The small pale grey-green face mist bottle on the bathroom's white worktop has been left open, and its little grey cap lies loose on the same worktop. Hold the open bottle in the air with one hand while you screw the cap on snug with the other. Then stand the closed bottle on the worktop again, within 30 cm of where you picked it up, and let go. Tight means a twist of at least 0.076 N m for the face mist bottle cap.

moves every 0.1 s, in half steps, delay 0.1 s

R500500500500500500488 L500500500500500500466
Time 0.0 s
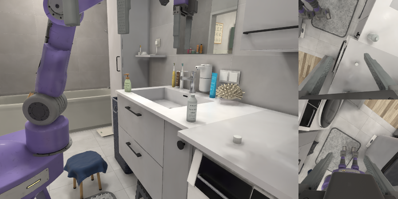C514 R480494314500600500444500417080e389471324 L525497404500600500556500583080e430468401

R504506508502498498500 L504506498500492500500
R511516518504492494500 L508516494500478500500
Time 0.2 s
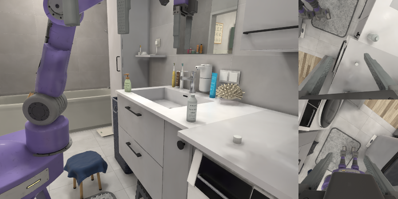C514 R480495315500600500444500417080e389471324 L526497404500600500556500583077e430468401

R521530537507484486500 L516534491500458500500
R532544555509478478500 L527550487500438500500
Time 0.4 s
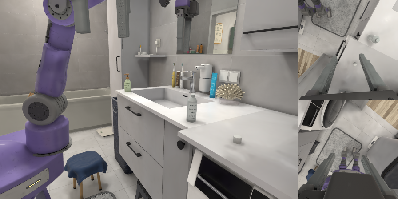C514 R482497317503600502448503415068e387470325 L527499403500600500546500589048e430468400

R539554572509474472500 L533560483500424500500
R545560578509470470500 L539566481500414500500
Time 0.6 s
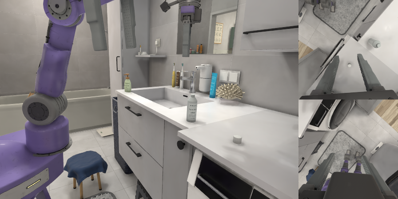C514 R486502324512599506456511411068e382468325 L530505402500600500523500597046e431468400

R547560582509468468500 L541570480500410500500
R549560582509468466500 L541570480500408500500
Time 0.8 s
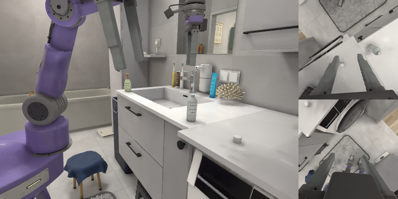C514 R490509332522597511468518407068e377467326 L534512400500600500491500600046e432468400

R549560582507470466500 L541568480500408500500
R549558582505470466500 L543568482500408500500
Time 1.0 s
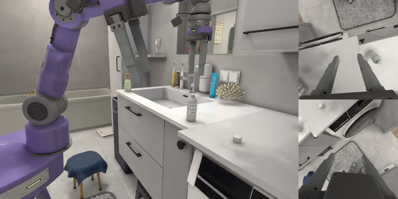C514 R496515341532593517482524405068e373466326 L538520397500600500458500591046e435470399

R549558582503472464500 L545568482500408500500
R551558580501472464500 L547568482500408498500
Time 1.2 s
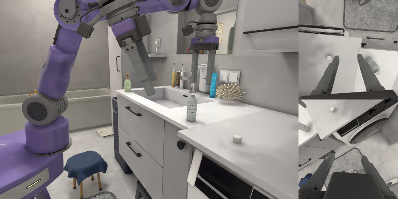C514 R501522350541588522495526404068e372465327 L543527395499600500431499572046e439471399

R551556580499474462500 L547568484500408498500
R551554580499474462500 L549566484500408500500
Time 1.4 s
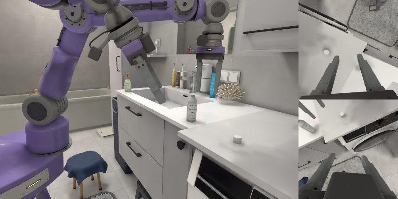C514 R506528358550582527508526404068e372465327 L548534393500600500411500545046e443473398

R551554580497476462500 L549566486500408500500
R551554580495476462500 L551566486500408498500
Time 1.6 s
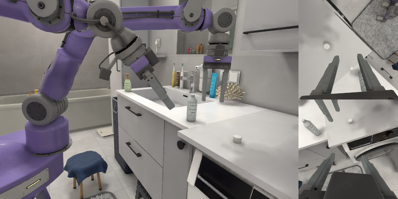C514 R512534367559574532521524405068e374466328 L553541392499600500401499513046e448476398

R551554580496478460500 L553562486500408498500
R551552580494480460500 L554560488498408500500
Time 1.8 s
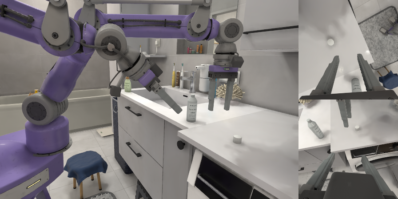C514 R517540376566566536532518407068e379467330 L558548390500600501402500479046e453480397

R547546572493482464500 L552556490498416500500
R540540562493486468500 L544546494500430500500
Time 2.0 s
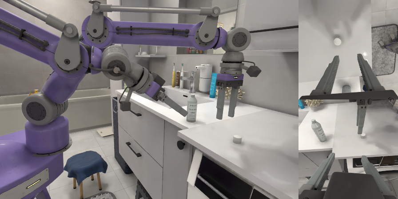C514 R523545384573557539541510409068e385469332 L564555389500600500414499448046e459485397

R528528545495490476500 L532532495500448498500
R517518529497494484500 L520520497500464498500
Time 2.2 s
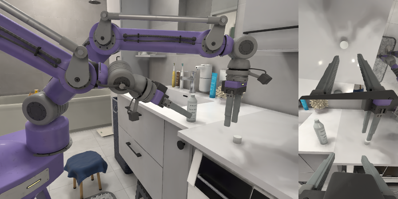C514 R527549390577549541546503411068e391472335 L569559388499600500429499430046e464490397

R509510514 L512510496500480500500
R504504506500500498500
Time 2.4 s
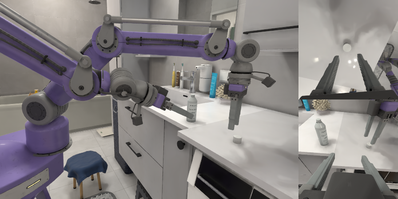C514 R528550393578546542547500412068e395474336 L570561388500600500437500422046e466492396

hold
hold
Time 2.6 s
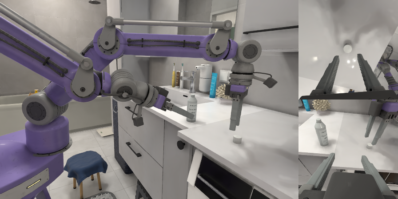C514 R529551393579545542547500412068e396474337 L571561388500600500438500421046e468493396

L500502500500500498496
L506518494
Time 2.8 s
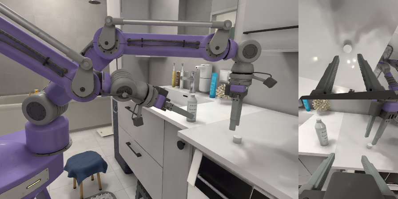C514 R529551393579545542547500412068e396474337 L571561388500600500438500421046e467493396

L512534490
L514544491
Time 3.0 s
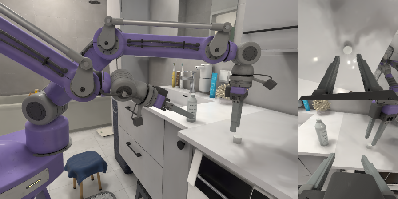C514 R529551393579545542547500412068e396474337 L572564387501600500438500421042e468493396

L510546494
L504536496
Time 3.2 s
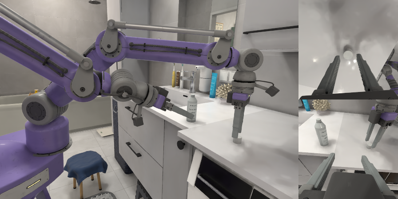C514 R529551393578546542547500412068e396474337 L573569386500600500438500421042e469495396

L502524498
hold
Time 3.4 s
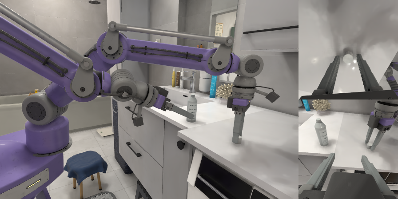C514 R529551393578546542547500412068e396474337 L574572386500600500438500421042e470497395

L500504500
L500500500500500500479
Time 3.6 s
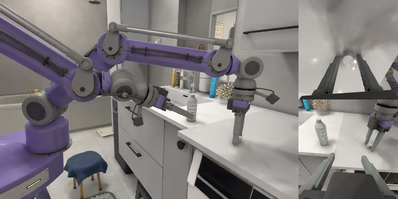C514 R529551393578546542547500412068e396474337 L574573386500600500438500421042e471497395

hold
hold
hold
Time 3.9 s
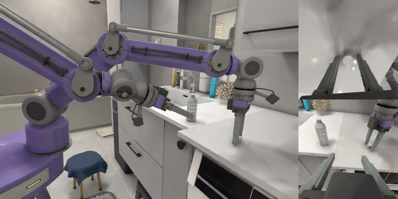C514 R529551393578546542547500412068e396474337 L574573386500600500438500421038e471497395

hold
hold
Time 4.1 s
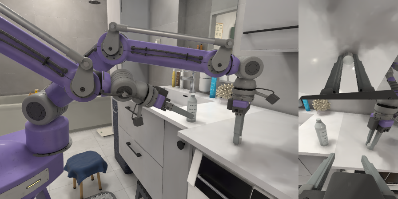C514 R529551393578546542547500412068e396474337 L574573386500600500438500421025e471497395

L500500500500500500494
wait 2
L496482504500498500500
L490462508500494500500
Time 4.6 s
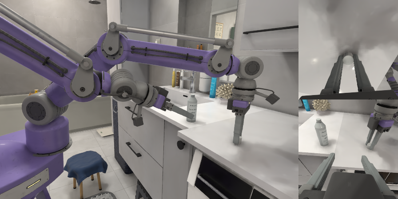C514 R529551393578546542547500412068e396474337 L574573386500600500438500421025e471497395

L481438519500490500500
L475422531500488500500
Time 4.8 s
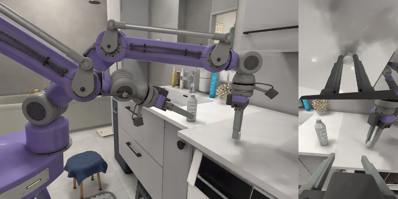C514 R529551393578546542547500412068e396474337 L572568387500600500441500420025e469495396

L472416543500486500500
R500500502 L470420551500486500500
